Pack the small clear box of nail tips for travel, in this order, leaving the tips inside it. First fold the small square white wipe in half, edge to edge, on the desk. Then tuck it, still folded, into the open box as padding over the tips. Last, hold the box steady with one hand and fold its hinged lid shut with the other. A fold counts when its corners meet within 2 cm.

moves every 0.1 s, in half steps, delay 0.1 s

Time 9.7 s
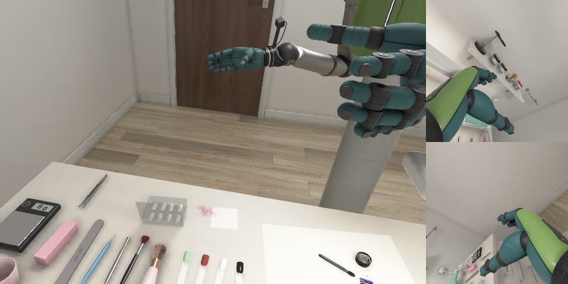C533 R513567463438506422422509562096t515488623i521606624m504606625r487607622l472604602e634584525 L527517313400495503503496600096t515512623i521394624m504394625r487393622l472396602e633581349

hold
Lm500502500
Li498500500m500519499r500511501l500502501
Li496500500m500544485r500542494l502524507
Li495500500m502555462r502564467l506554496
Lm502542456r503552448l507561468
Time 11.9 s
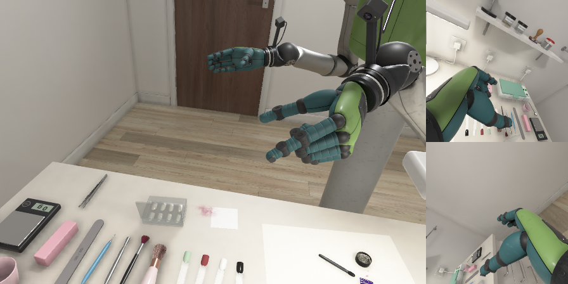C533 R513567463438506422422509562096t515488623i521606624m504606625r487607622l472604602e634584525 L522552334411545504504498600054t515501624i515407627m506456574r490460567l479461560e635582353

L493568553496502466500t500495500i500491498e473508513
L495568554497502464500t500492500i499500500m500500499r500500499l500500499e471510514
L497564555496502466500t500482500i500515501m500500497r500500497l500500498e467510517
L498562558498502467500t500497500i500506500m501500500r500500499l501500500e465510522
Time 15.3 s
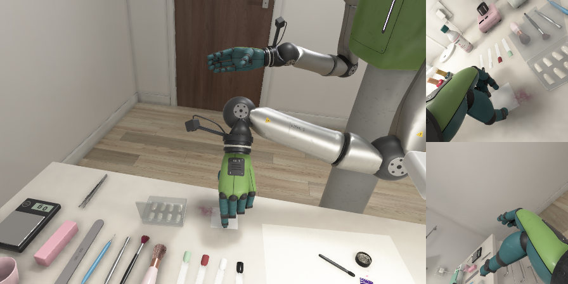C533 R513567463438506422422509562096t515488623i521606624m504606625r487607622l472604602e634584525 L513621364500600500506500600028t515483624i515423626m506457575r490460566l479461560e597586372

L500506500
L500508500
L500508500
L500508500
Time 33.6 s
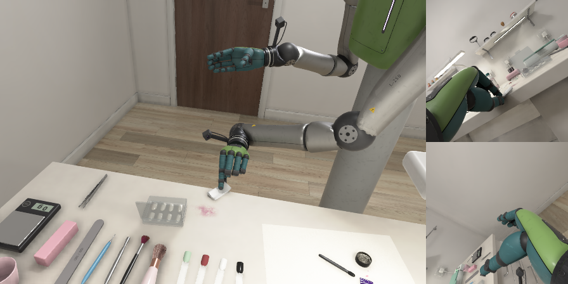C533 R513567463438506422422509562096t515488623i521606624m504606625r487607622l472604602e634584525 L512623389481557420514582555000t515459626i516446626m506457571r490459564l479461557e586583394

Lm500500497l500500498
Lm500500497r500500497l500500498
Lm500500497l500500498
Lr499499498
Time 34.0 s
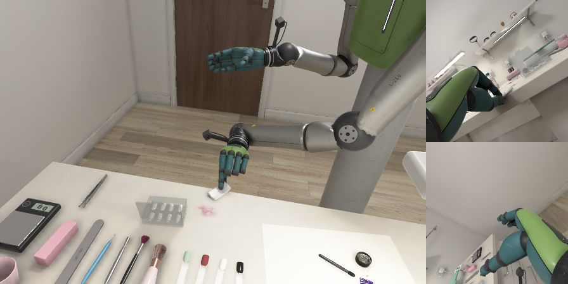C533 R513567463438506422422509562096t515488623i521606624m504606625r487607622l472604602e634584525 L512623389481557420514582556000t515459626i516446626m506456568r490459561l479460555e586583394

Ll500499499
hold
L501498498
L501484498m500499500
L500468496e515508484
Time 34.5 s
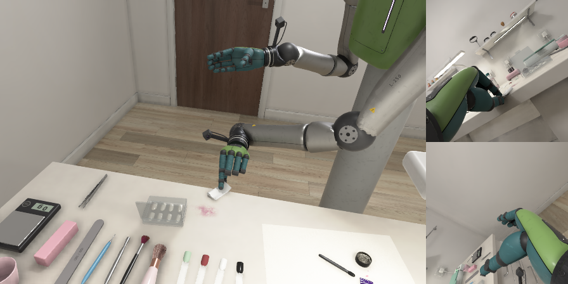C533 R513567463438506422422509562096t515488623i521606624m504606625r487607622l472604602e634584525 L512623389482557420514582556000t515459626i516446626m506456566r490459559l478459554e587583394

L496456490502504501500e524510477
L492452484502510501500e531514472
L484462476503520497500e533512457
L476478473504528495500
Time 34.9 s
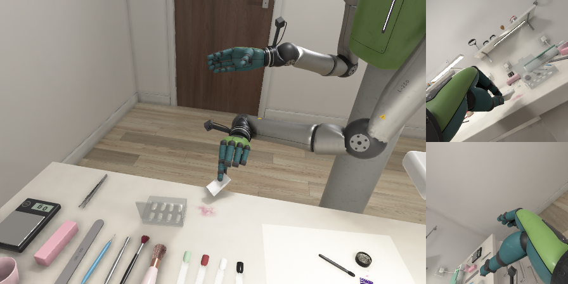C533 R513567463438506422422509562096t515488623i521606624m504606625r487607622l472604602e634584525 L511615387479558422515581556000t515459626i516445626m506456566r490459559l478459554e591585390

L473488470504532495500
L474494472505534498500
L473494472506534496500
L473494472506534496500
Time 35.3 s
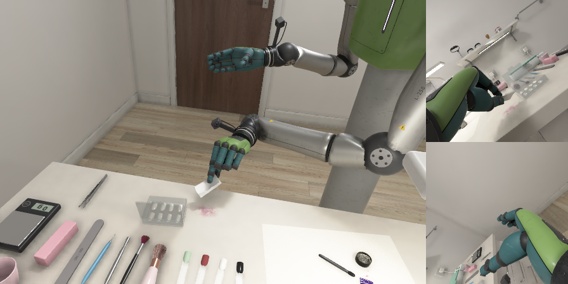C533 R513567463438506422422509562096t515488623i521606624m504606625r487607622l472604602e634584525 L505611381464562430531578554000t515459626i516445626m506456566r490459559l478459554e597586377

L473494470506534496500
L473494470506534496500
L473494470506532496500
L473496470506532496500
